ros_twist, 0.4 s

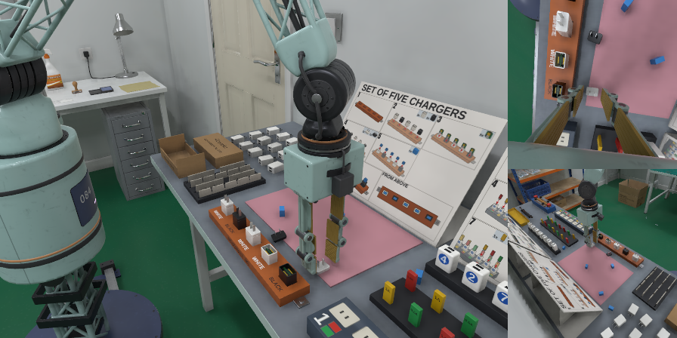R 718 -321 40, 1 1 -100, 89 46 1, 47. Base. Camera 573 -895 536, 3 89 -45, 100 -6 -5

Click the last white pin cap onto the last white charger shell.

twist: {linear: {x: 0.001, y: 0.000, z: -0.020}, angular: {x: 0.00, y: 0.00, z: 0.00}}
gripper: {position: 0.047}
cmd_vel: {linear: {x: 0.000, y: 0.000}, angular: {z: 0.000}}
